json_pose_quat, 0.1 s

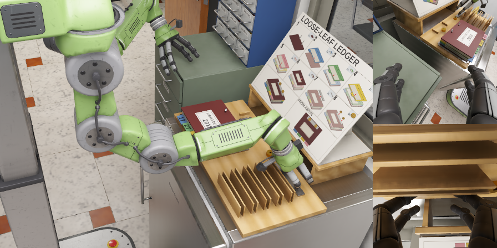R 642 -252 41, 50 0 -87, 1 100 0, 62, tips 19 -37 141, 18 41 141, -18 40 141, -18 -40 141. L 488 300 120, 35 -64 -69, -81 -58 12, 126, tips 18 74 147, 18 -74 147, -18 -74 147, -18 74 147. Base. Camera -52 -977 1015, 31 69 -65, 93 -37 5
{"right": {"position": [0.642, -0.252, 0.041], "rotation": [0.258, 0.004, 0.966, 0.001], "gripper": 0.062, "thumb": [0.019, -0.037, 0.141], "index": [0.018, 0.041, 0.141], "middle": [-0.018, 0.040, 0.141], "ring": [-0.018, -0.040, 0.141]}, "left": {"position": [0.488, 0.300, 0.120], "rotation": [0.229, 0.828, -0.400, 0.319], "gripper": 0.126, "thumb": [0.018, 0.074, 0.147], "index": [0.018, -0.074, 0.147], "middle": [-0.018, -0.074, 0.147], "ring": [-0.018, 0.074, 0.147]}, "base": [0.000, 0.000, 0.000]}

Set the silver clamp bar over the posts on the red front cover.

{"right": {"position": [0.642, -0.270, 0.038], "rotation": [0.257, 0.004, 0.966, 0.001], "gripper": 0.064, "thumb": [0.019, -0.040, 0.142], "index": [0.018, 0.040, 0.142], "middle": [-0.018, 0.040, 0.142], "ring": [-0.018, -0.040, 0.142]}, "left": {"rotation": [0.230, 0.828, -0.400, 0.319]}}
